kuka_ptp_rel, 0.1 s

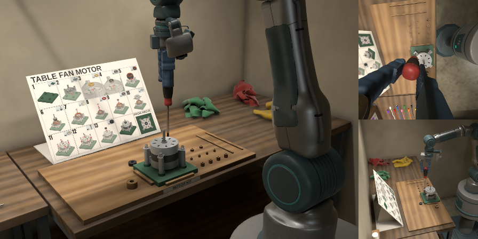R joints -2 9 95 1 76 -68, 507 25 278, 0 2 -100, -94 33 0, 31. Torso joints 52. Base. Camera -441 611 579, 78 -51 -35, -56 -83 -2

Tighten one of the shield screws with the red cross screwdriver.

PTP_REL {A1 0.17, A2 0.24, A3 -0.35, A4 -0.38, A5 0.47, A6 -12.70}
GRIP(22.4)
